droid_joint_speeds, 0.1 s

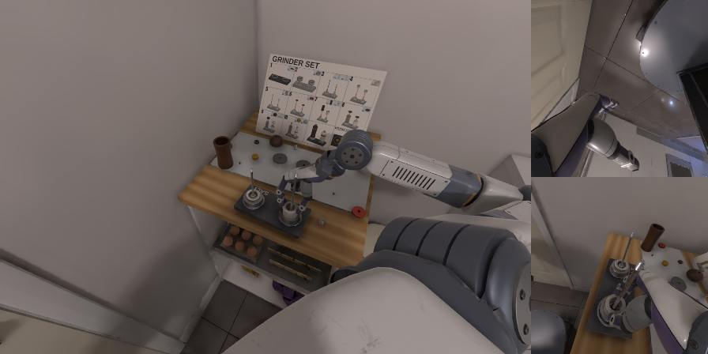R joints -43 65 35 133 82 -60 16, 349 -313 927, -19 32 -93, 96 26 -10, 32, tips 16 23 124, 23 70 125, 7 69 125, -10 43 56, -22 42 51. L joints 20 33 -83 81 58 -92 70, 118 216 583, -98 2 -21, -19 -46 87, 96, tips 15 12 123, 21 -106 124, 4 -106 125, -13 -107 122, -28 -104 102. Torso joints 701. Base. Head -37 47. Camera 114 -48 1412, 55 -41 -73, -60 -80 0

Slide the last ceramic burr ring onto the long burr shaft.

[-0.08, -0.27, 0.02, 0.01, 0.00, 0.16, -0.40, 0.82, 0.000, 0.000, 0.000, 0.000, 0.000, 0.000, 0.000, 0.000, 0.000, 0.000, 0.000, 0.000, 0.000, 0.000, 0.000, 0.00, 0.00, 0.00, 0.00, 0.00, 0.00, 0.00, 0.00, 0.000, 0.000, 0.000, 0.000, 0.000, 0.000, 0.000, 0.000, 0.000, 0.000, 0.000, 0.000, 0.000, 0.000, 0.000, 0.000, 0.000, 0.000, 0.00, 0.00, 0.00]
